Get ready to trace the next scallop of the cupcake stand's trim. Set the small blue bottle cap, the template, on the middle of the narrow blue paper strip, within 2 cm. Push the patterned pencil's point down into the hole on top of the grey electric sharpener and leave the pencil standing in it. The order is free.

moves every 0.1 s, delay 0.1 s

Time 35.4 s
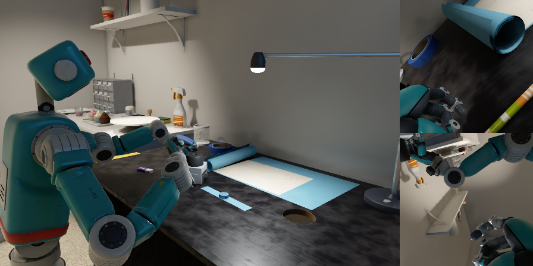C513 R491554455555460574420501560034t510501573i510561574m504529549r494527543l486526539e458583377 L481594527512599490437500422013t511486573i511453573m504471549r494473543l486474539e415571499

L499513500
L498511499
L497508499
L498505500
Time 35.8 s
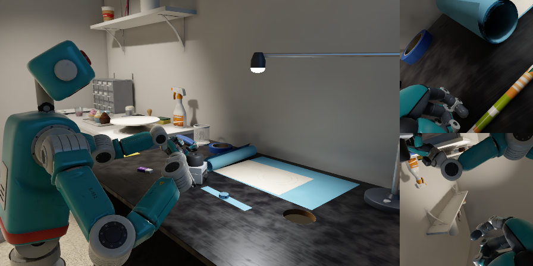C513 R491554455555461574420501560034t510501573i510561574m504529549r494527543l486526539e458583377 L482600527512599490437500422013t511486573i511453573m504471549r494473543l486474539e415573498

L498502500
Lt500499500
R499500500
Lt500498500i500501500r499500500
Lt500495500i500505500
hold
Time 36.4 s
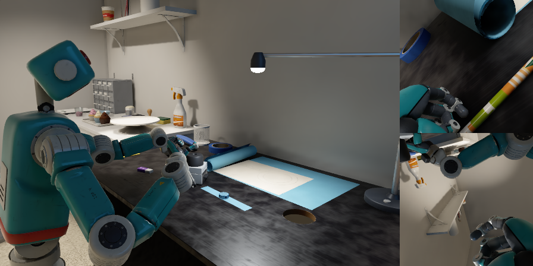C513 R491554454555460574420501560034t510501573i510561574m504529549r494527543l486526539e458583377 L481601527512599490437500422013t511485572i511454573m504471549r494473543l486474539e415572498

hold
Lt500498500i500504500
Li500504500
Lt500503500i501504500
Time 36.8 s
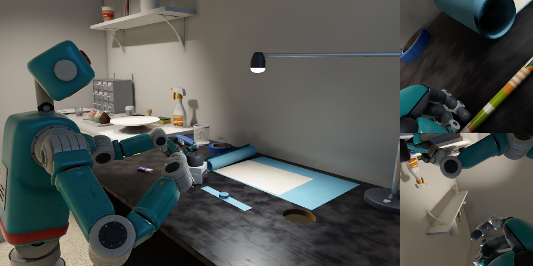C513 R491554454555460574420501560034t510501573i510561574m504529549r494527543l486526539e458583377 L482601527512599490437500422006t511481572i512459573m504471549r493473543l486474539e415573498

Li501504500
Li501504500
Li500504501
Li500504500
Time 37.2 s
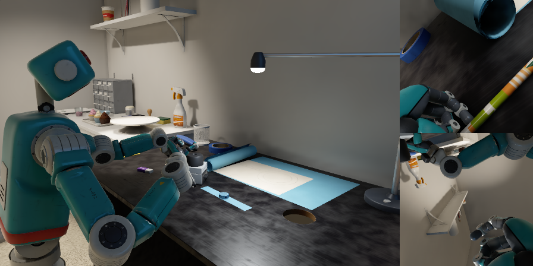C513 R491554454555461574420501560034t510501573i510561574m504529549r494527543l486526539e458583377 L482601527512599490437500422005t511483571i513464573m504471549r493473543l486474539e415573498

Lt500496500i500501499
Lt500493499i500502498m500500498r500500498l500500499
hold
Lt500496499m500500498l500500498
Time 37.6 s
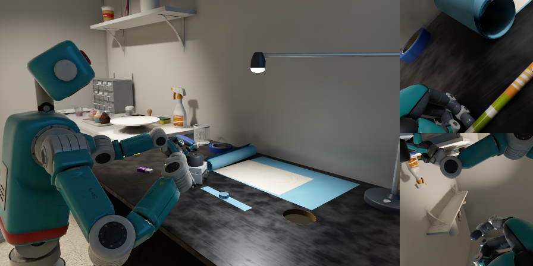C513 R491554454555460574420501560034t510501573i510561574m504529549r494527543l486526539e458583377 L482601527512599490437500422002t511480571i512466572m504471548r493473543l486474538e415573498

Li501503499m500500498r500500498
Lt501498500m500500498
Lr500499499l500499499
L498496499i500502499
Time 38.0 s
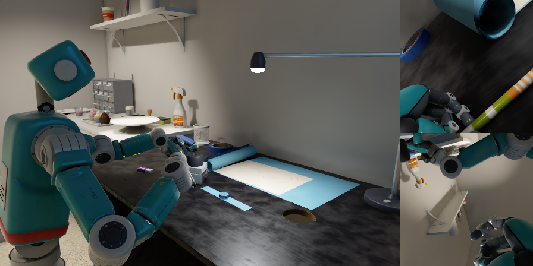C513 R491554454555460574420501560034t510501573i510561574m504529549r494527543l486526539e458583377 L482601527512599490437500422001t511479571i513466572m504471546r493474541l486474537e415573498

L498491499
L498484500501500500500t501496499i500504499
L499476501502501500500
L501467503504503500500
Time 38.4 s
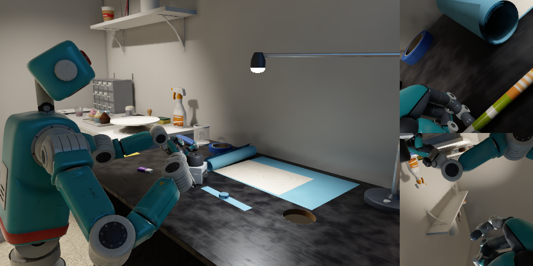C513 R491554455555461574420500560034t510501573i510561574m504529549r494527543l486526539e458583377 L482597527512599491437500422001t511480572i513466573m504471545r493473540l486473536e415572498

L502460504507505500500
L504455505510507500500i500503498
L506451506512509501500
L506453505514510501500
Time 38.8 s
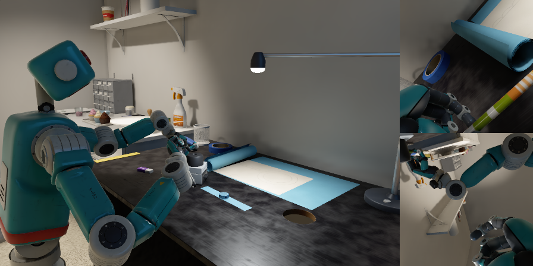C513 R491554454555460574420501560034t510501573i510561574m504529549r494527543l486526539e458583377 L483581530511599500432508427001t511480572i513466573m504471545r493473540l486473536e418564500

L505458502515511501500
L504468498515511501500
L504478494515512501500
L504486492515512501500
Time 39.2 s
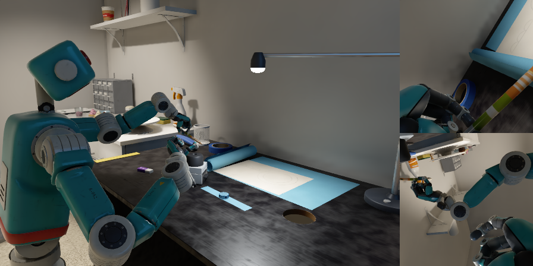C513 R491554454555460574420500560034t510501573i510561574m504529549r494527543l486526539e458583377 L487563531511597521420521444001t511480572i512466573m504471545r493473540l486473536e421553499

L503489491515511500500
L502490490515511500500
L502489490515511501500
L503490491515511501500
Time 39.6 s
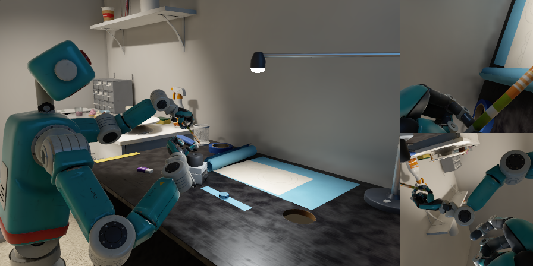C513 R491554454555461574420501560034t510501573i510561574m504529549r494527543l486526539e458583377 L489558528515591538413530462001t511480572i512466573m504471545r493473540l486473536e420555500

L503490491515512501500
L502490491515512501500
L502489491515511501500
L503489490515511501500
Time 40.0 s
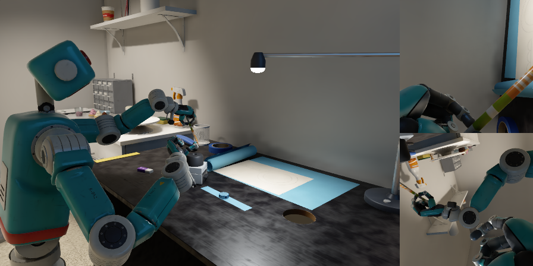C513 R491554454555461574420501560034t510501573i510561574m504529549r494527543l486526539e458583377 L492553524522579557407535488001t511480572i512466573m504471545r493473540l486473536e419555501

L503490490515511501500
L502491490515512500500
L501493489515512500500
L501494487515511501500
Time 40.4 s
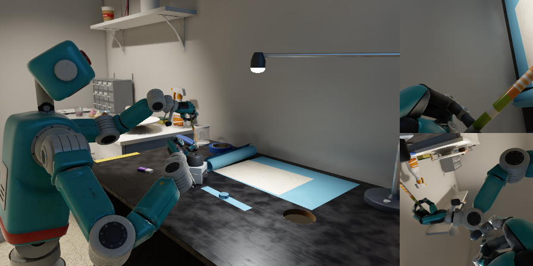C513 R491554454555460574420500560034t510501573i510561574m504529549r494527543l486526539e458583377 L494549520532565569407534512001t511480572i512466573m504471545r493473540l486473536e418556502

L500496485516511501500
L500497483516512501500
L500498483515512501500
L499498483515511501500t500497499e496499504
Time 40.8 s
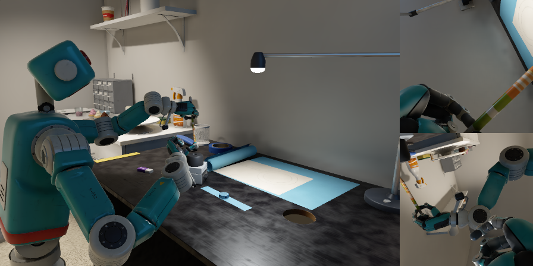C513 R491554454555460574420501560034t510501573i510561574m504529549r494527543l486526539e458583377 L495547515542551575409528532001t512480572i512466573m504471545r493473540l486473536e417557503

L499498482515511501500
L499498483515511501500
L500498483515511501500
L500498483515511501500
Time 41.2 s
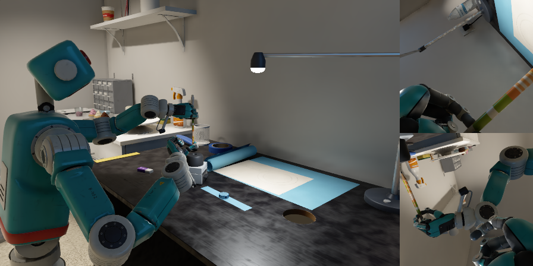C513 R491554454555460574420501560034t510501573i510561574m504529549r494527543l486526539e458583377 L496546507554534577416517552001t511480572i512466573m504471545r493473540l486473536e415557505

L499498483515512501500
L499498486512510501500
L499499490509507500500
L499499493506504500500
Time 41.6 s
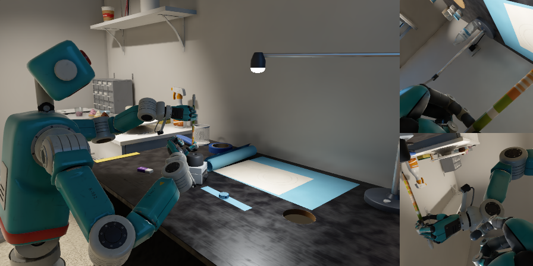C513 R491554454555460574420501560034t510501573i510561574m504529549r494527543l486526539e458583377 L496545500566519573425503567001t511480572i512466573m504471545r493473540l486473536e414556505

hold
hold
hold
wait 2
L499500501
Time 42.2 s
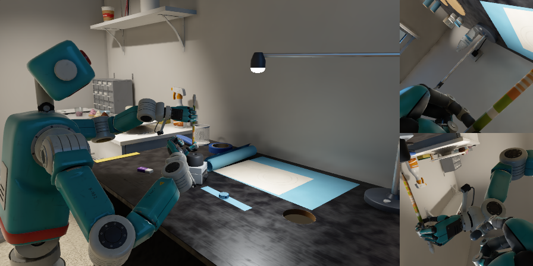C513 R491554454555460574420501560034t510501573i510561574m504529549r494527543l486526539e458583377 L497545499568516571428500569001t511480572i512466573m504471545r493473540l486473536e414556506

hold
hold
hold
L499501500497500498500
L499504500494500497500
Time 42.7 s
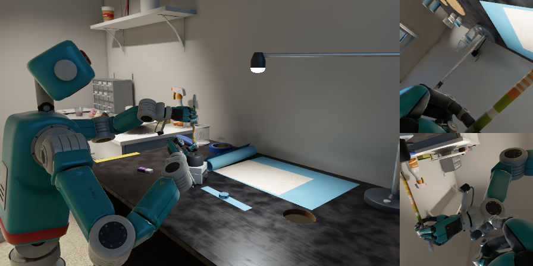C513 R491554454555460574420501560034t510501573i510561574m504529549r494527543l486526539e458583377 L497545499568516571428500569001t511480572i512466573m504471545r493473540l486473536e414556506

L499507499495500497500
L499509499
L498510499
L498510500
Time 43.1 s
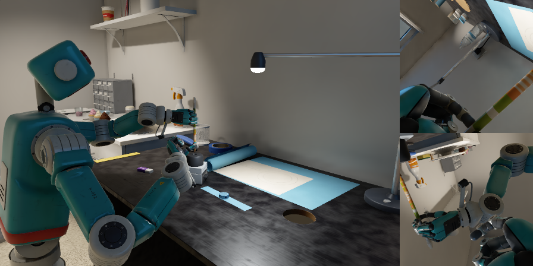C513 R491554454555461574420501560034t510501573i510561574m504529549r494527543l486526539e458583377 L497548499569517570428507569001t511480572i512466573m504471545r493473540l486473536e414560505

L498512500
L498514500499500500500
L498514500
L498513500
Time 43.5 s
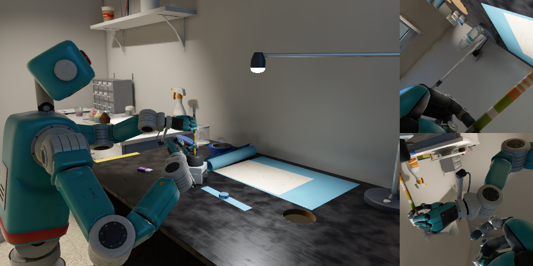C513 R491554454555461574420501560034t510501573i510561574m504529549r494527543l486526539e458583377 L497554499569518570428507569001t511480572i512466573m504471545r493473540l486473536e413563505

L498508500
hold
hold
hold
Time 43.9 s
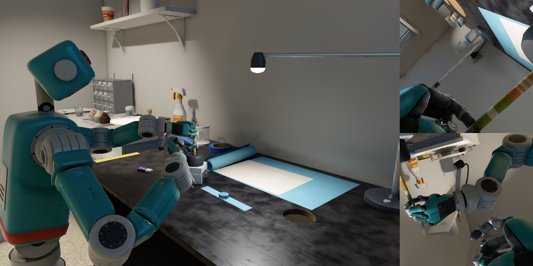C513 R491554454555460574420501560034t510501573i510561574m504529549r494527543l486526539e458583377 L497557499569518570428507569001t511480572i512466573m504471545r493473540l486473536e412566504

Lt500498499i500501499
Lt499500500i500501500
Lt500502500i500498500
Lt500504500i499496500
Lt500509499i498486499m500500501r500500501l500500501
Lt499514500i497481499r500501502l500501502
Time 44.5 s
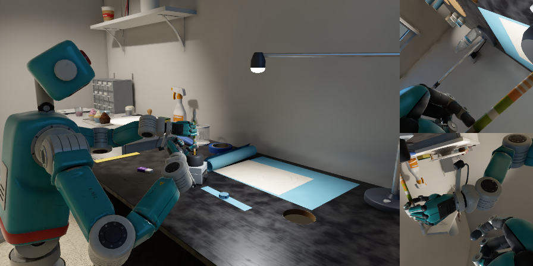C513 R491554454555460574420501560034t510501573i510561574m504529549r494527543l486526539e458583377 L497557499569518570428507569004t511482572i512465573m504471545r493473540l486473536e412566504

Lt499509500i498485500
Lt499504500m500500503r500501502l501501502
hold
Lt500499500r500500501
